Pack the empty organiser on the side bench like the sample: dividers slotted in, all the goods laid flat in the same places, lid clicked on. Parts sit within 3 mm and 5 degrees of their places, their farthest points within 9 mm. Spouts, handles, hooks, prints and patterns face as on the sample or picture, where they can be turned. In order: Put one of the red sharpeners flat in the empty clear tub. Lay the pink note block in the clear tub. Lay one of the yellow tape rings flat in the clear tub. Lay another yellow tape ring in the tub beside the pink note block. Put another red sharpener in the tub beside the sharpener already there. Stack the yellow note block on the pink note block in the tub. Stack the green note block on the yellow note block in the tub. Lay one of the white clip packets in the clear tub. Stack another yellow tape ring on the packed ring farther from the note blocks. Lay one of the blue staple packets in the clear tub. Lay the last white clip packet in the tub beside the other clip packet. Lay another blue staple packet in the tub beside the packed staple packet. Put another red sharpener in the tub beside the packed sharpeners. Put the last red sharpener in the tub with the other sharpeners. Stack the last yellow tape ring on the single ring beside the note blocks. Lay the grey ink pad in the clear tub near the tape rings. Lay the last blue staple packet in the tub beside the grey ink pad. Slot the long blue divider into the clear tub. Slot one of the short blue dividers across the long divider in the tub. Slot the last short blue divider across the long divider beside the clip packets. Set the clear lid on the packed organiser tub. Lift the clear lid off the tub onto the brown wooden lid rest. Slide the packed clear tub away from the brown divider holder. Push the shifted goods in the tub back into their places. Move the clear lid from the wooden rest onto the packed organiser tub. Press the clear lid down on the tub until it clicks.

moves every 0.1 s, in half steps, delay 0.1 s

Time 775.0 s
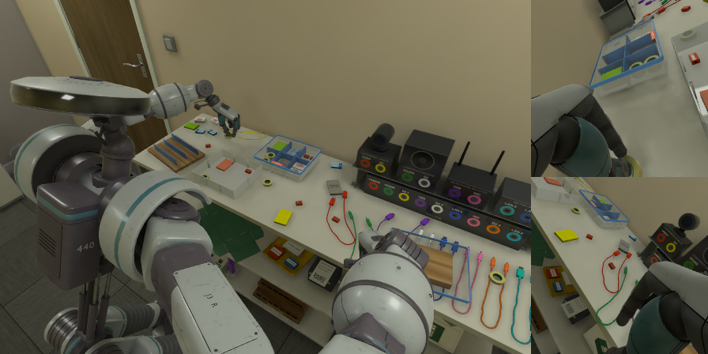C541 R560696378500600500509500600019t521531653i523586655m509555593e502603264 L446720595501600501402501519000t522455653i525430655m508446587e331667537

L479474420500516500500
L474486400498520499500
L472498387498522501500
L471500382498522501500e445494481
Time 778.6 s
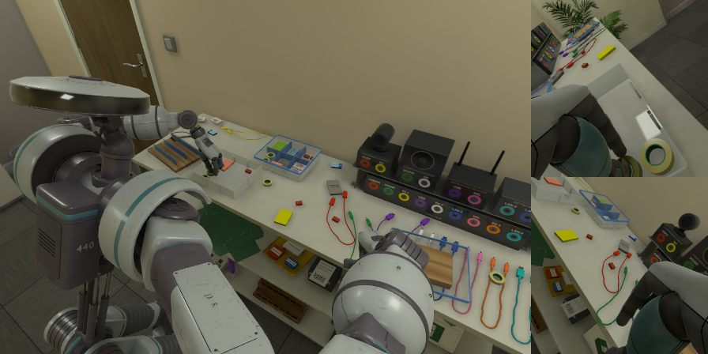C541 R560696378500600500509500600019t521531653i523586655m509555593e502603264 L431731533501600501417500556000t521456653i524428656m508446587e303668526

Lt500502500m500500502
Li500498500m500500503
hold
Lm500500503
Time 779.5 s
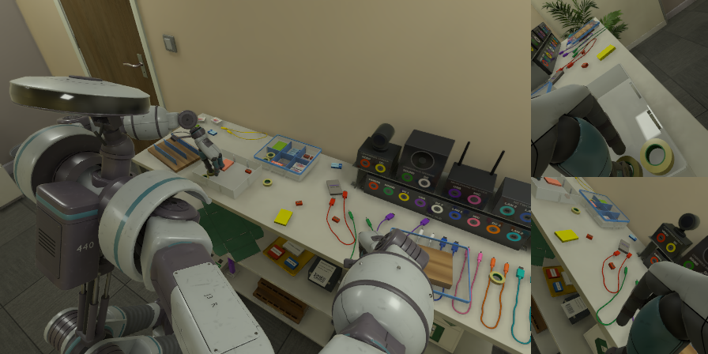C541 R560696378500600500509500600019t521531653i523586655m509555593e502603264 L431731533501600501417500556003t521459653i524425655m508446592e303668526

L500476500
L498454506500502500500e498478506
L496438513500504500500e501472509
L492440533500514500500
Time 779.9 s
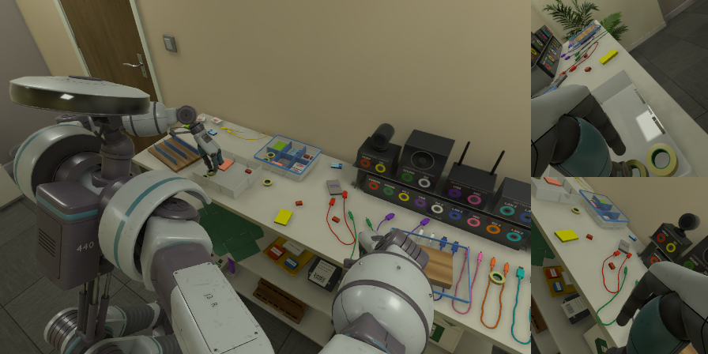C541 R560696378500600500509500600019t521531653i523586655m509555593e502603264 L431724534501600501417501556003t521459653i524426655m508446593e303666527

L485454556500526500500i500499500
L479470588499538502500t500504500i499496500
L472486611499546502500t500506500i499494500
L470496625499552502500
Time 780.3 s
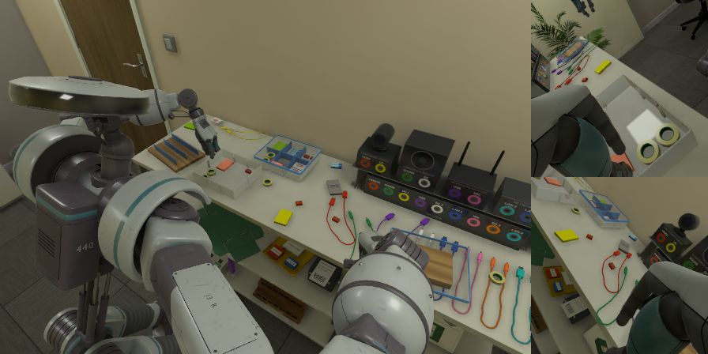C541 R560696378500600500509500600019t521531653i523586655m509555593e502603264 L427715548501600501431501573006t521461653i524424655m508446593e307663530

L469502629499554502500e587496535
L471506623501552504500e592492533
L474512613503544505500e590490528
L476522597503532503500e577492522
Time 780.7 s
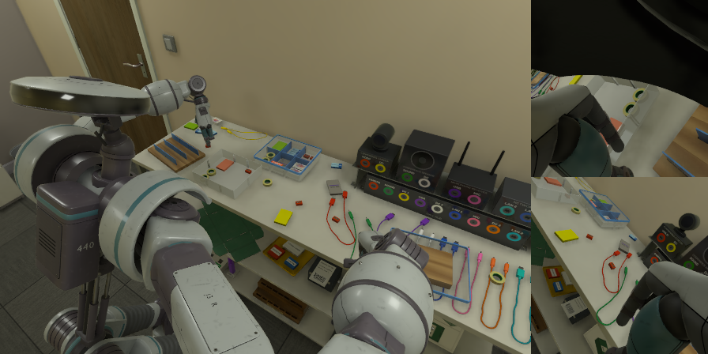C541 R560696378500600500509500600019t521531653i523586655m509555593e502603264 L420715574502600499463502593011t521465653i523420655m508446593e323663536

L480532580503522503500
L485532554503512503500
L492526531
L495514515
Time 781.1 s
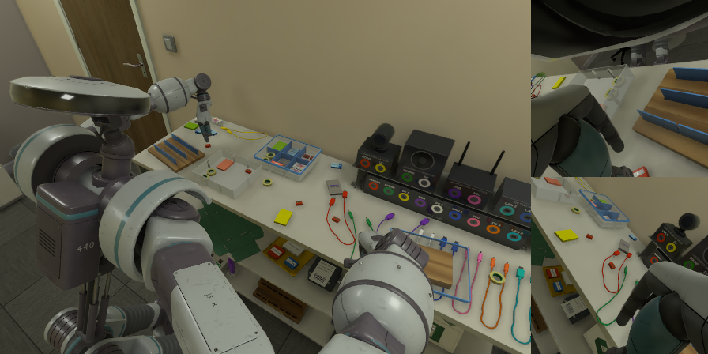C541 R560696378500600500509500600019t521531653i523586655m509555593e502603264 L416721589501600499476501597012t521465653i523420655m508446593e337663539

hold
hold
hold
L500510500
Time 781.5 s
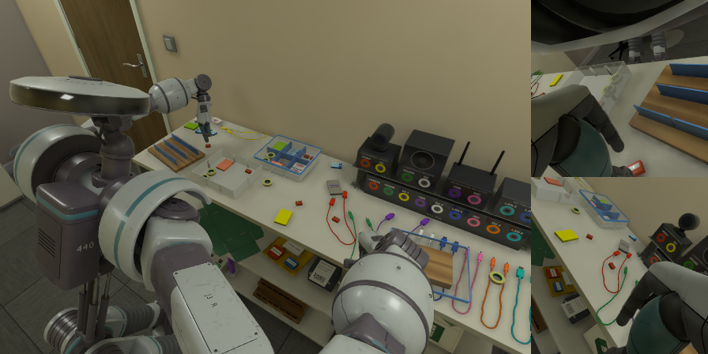C541 R560696378500600500509500600019t521531653i523586655m509555593e502603264 L416722590500600500476500597012t521465653i523420655m508446593e338663539

L500522500500502500500
L501532498
L501534498
L500532500
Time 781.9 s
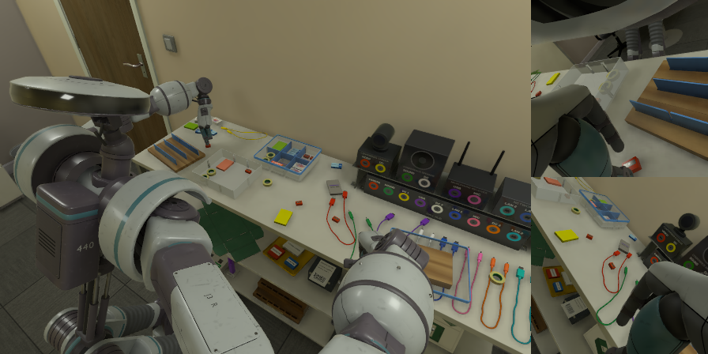C541 R560696378500600500509500600019t521531653i523586655m509555593e502603264 L416727590500600500477500597012t521465653i523420655m508446593e339665539

L500524500
L500516500
L500510500
hold
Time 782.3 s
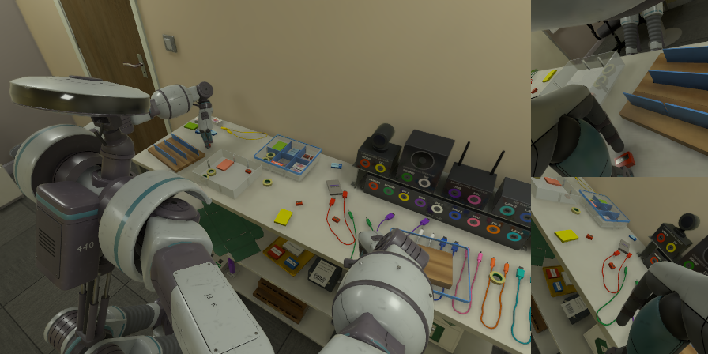C541 R560696378500600500509500600019t521531653i523586655m509555593e502603264 L416731590500600500477500597012t521465653i523420655m508446593e340667538

hold
Lt500497500i500504500
Lt500493500i501507500
Li501507500
Lt500494500i501505500
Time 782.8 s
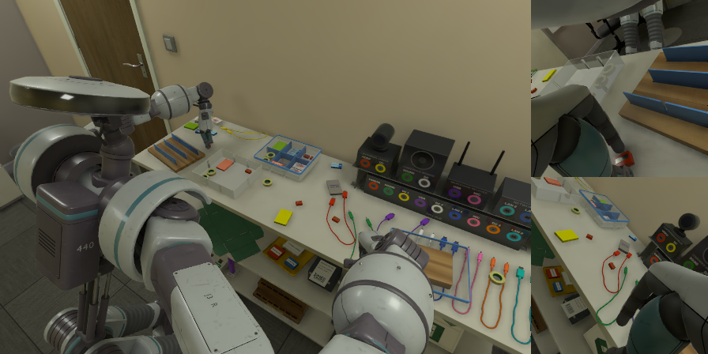C541 R560696378500600500509500600019t521531653i523586655m509555593e502603264 L416732590500600500477500597008t521462654i523423656m508446593e340667538

Lt500499499i500503499
Lt501497498i501505498m500500497
Lm500501496
Lt501494499i501505499
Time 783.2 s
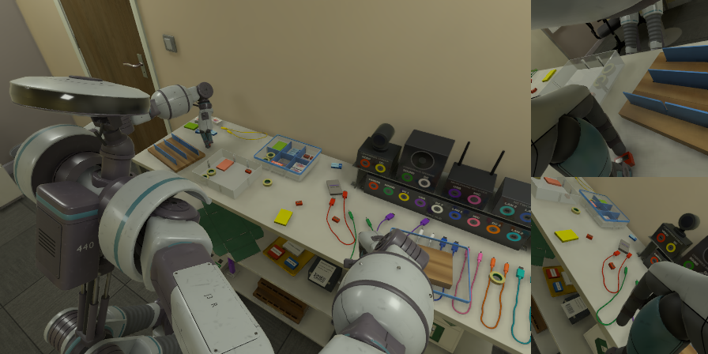C541 R560696378500600500509500600019t521531653i523586655m509555593e502603264 L416732590500600500477500597003t521460653i524427655m508446593e340667538

Lm500500496
hold
hold
L500498500
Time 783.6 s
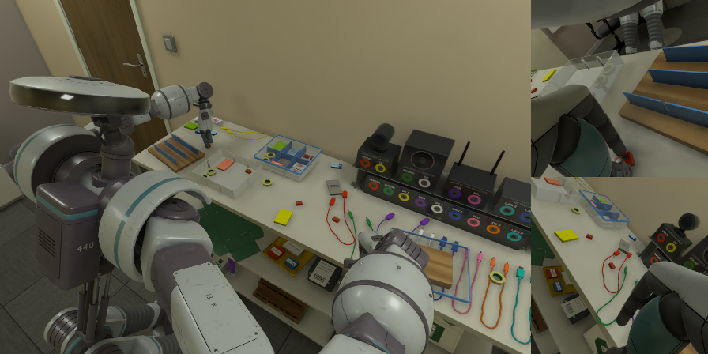C541 R560696378500600500509500600019t521531653i523586655m509555593e502603264 L416732590500600500477500597002t522459653i524427655m508446587e340667538

L500490500
L500474500t500496499m500500499
L500458500e493478504
L504442495500494500500e488472507
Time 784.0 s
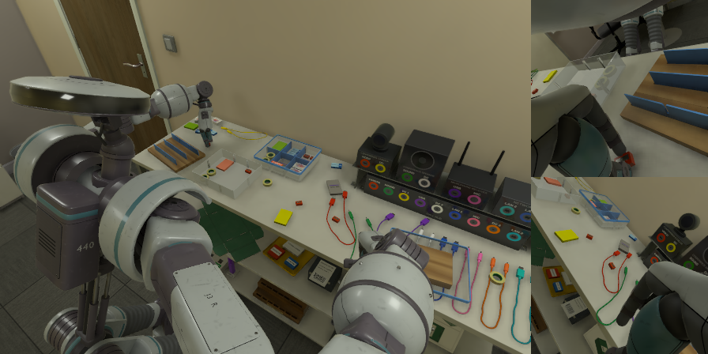C541 R560696378500600500509500600019t521531653i523586655m509555593e502603264 L416729590500600500477500597002t522459653i524427655m508446587e339666539

L510434488500488500500
L520444475500474500500
L535458463498460499500
L546476447498444499500
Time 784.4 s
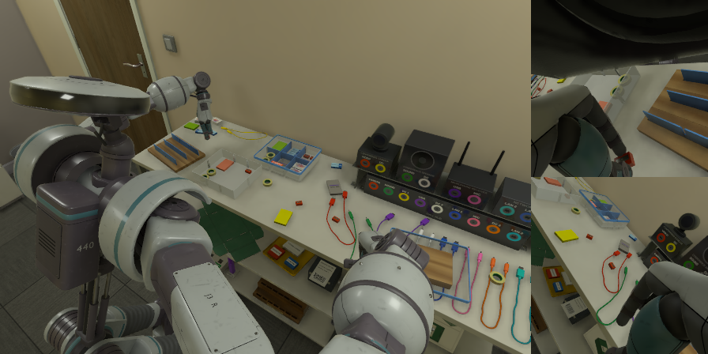C541 R560696378500600500509500600019t521531653i523586655m509555593e502603264 L418717587500600501467499594002t521459653i524427655m509446586e335662539

L555490435498430499500e433506481
L562498429499422498500e429504480
L565500426499422498500
L563502425499424496500
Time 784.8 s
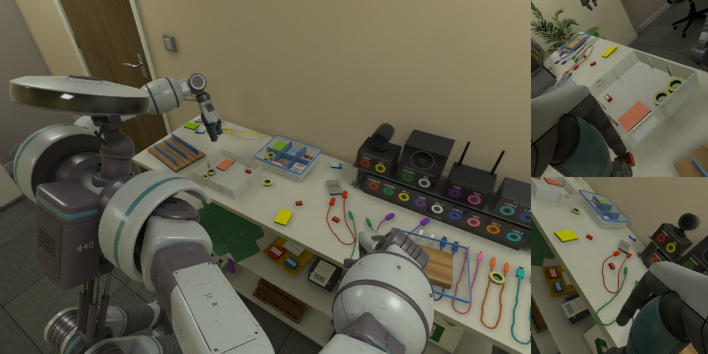C541 R560696378500600500509500600019t521531653i523586655m509555593e502603264 L430713575499600500427499568002t521459653i524427655m509446586e322663536

L561500431499426496500
L557500436499430496500
L552502441501436496500e477492493
L549502442501440496500e492498498
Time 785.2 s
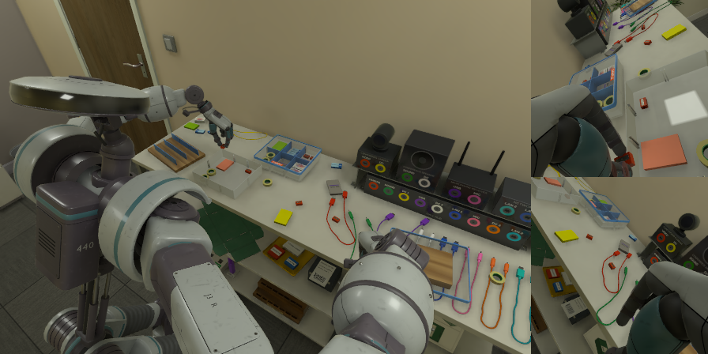C541 R560696378500600500509500600019t521531653i523586655m509555593e502603264 L443713560499600500402499521002t521459653i524427655m509446586e313663533

L551502443501440498500e512534495
L551502443501438498500e530570490
L553502443501436498500e549580492
L556502442502432499500
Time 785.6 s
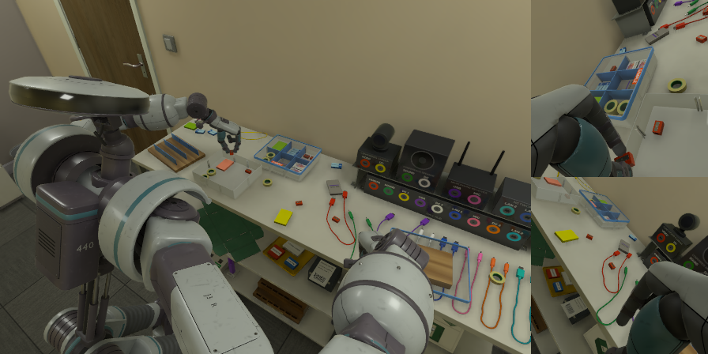C541 R560696378500600500509500600019t521531653i523586655m509555593e502603264 L454714548499600500403499476002t521459653i524427655m509446586e316669532

L559502437502430499500
L563500431502428499500
L562506433502432501500
L553514445504450501500
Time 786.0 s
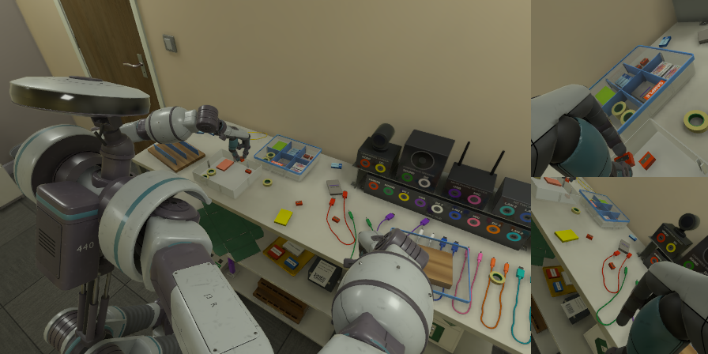C541 R560696378500600500509500600019t521531653i523586655m509555593e502603264 L466714535501600499427500432002t521459653i524427655m509446586e333682532

L537520461504472501500
L517514480
hold
L498500501499500502500
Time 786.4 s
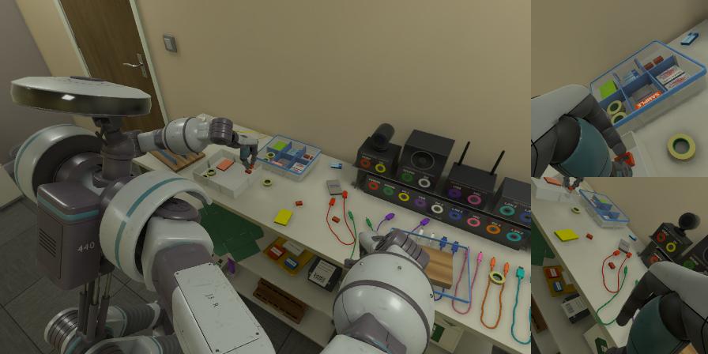C541 R560697378500600500509500600019t521531653i523586655m509555593e502603264 L474717526501600501446501416002t521459653i524427655m509446586e350690530

hold
hold
hold
L500514500500496500500
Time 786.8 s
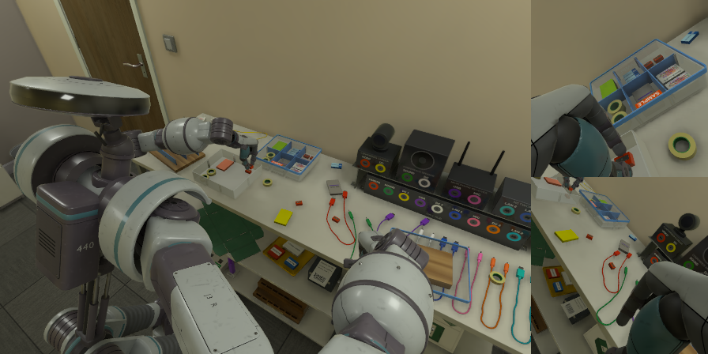C541 R560696378500600500509500600019t521531653i523586655m509555593e502603264 L474717526500600501446501416002t521459653i524427655m509446586e350690530

L500530500500490500500e502510494
L500544500500490500500
L500546500
L501546498500498500500t501495499m500500499
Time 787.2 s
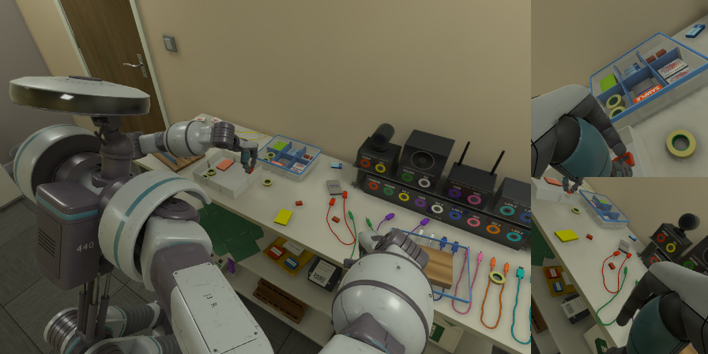C541 R560696378500600500509500600019t521531653i523586655m509555593e502603264 L474722526500600501450501413002t521459653i524427655m509446586e350692529

L500538500
L500528500
L500514500
hold
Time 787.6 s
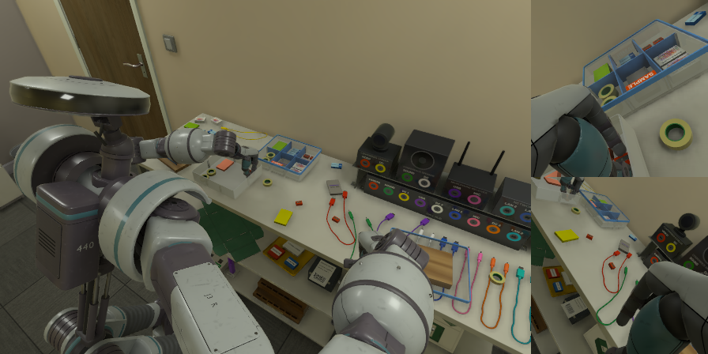C541 R560696378500600500509500600019t521531653i523586655m509555593e502603264 L474730526500600501451501413002t521459653i524427655m509446585e349696527

hold
hold
hold
Lt501496499i500503499
Lt500499500i500501500
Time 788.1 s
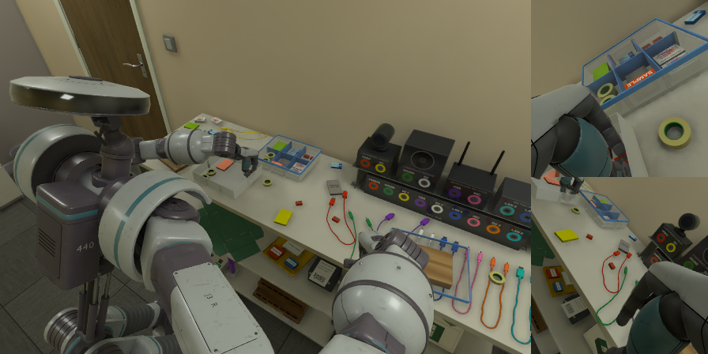C541 R560696378500600500509500600019t521531653i523586655m509555593e502603264 L474731526500600501451501413002t521459653i524427655m509446585e349696527

Lt500501500i500499500
hold
Lt500501500i500499500
Lt500501500i500499500
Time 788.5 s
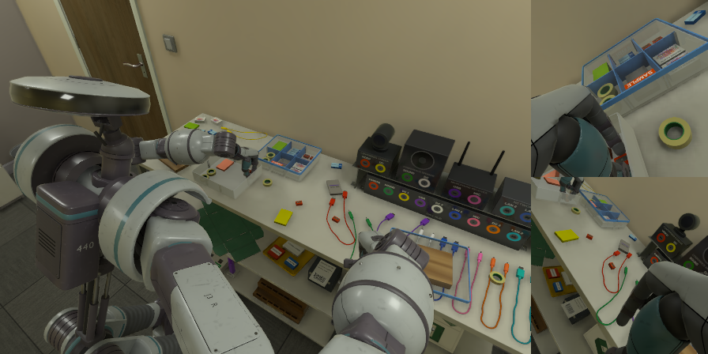C541 R560696378500600500509500600019t521531653i523586655m509555593e502603264 L474731526500600501451501413004t521460654i524426656m509446585e349696527

Lt500503500i499497500
Lt500504500i499495500m500500502
Lt500503500m500500503
Lt500500499m500499504
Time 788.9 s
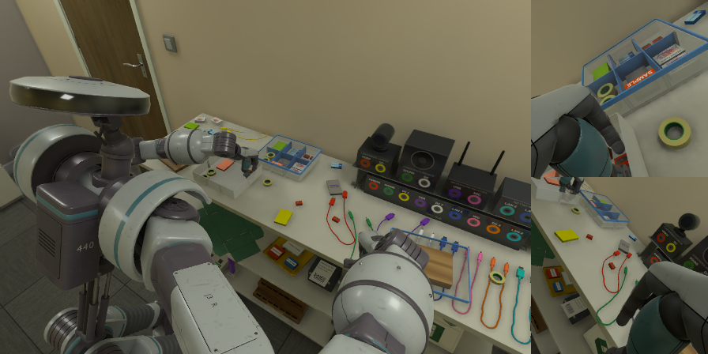C541 R560696378500600500509500600019t521531653i523586655m509555593e502603264 L474731526500600501451501413009t521463654i523422656m509446586e349696527

Lt500499500m500500503
Li500500499m500500503
Lm500500503
hold
Lm500500502
hold
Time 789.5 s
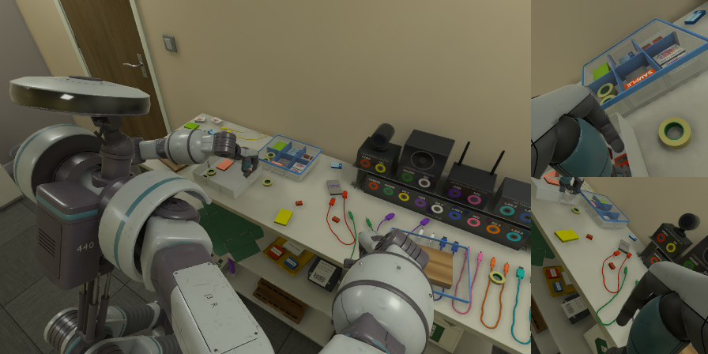C541 R560696378500600500509500600019t521531653i523586655m509555593e502603264 L474731526500600501451501413009t521463654i523421655m509445592e349696527

hold
L500496500
L500490500
L497482497
L494480492e500488506
